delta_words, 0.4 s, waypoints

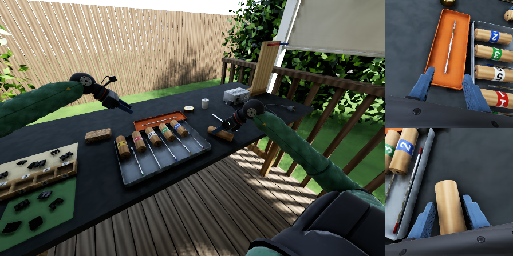R 129 426 592, -64 72 26, 57 22 79, 50. L -325 328 647, 61 72 33, 47 1 -88, 50. Camera 454, 0 57 82, 100 0 0

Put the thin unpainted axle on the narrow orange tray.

R right 1 up 4 tipaway 0 open 8 L left 1 up 1 tipaway 0
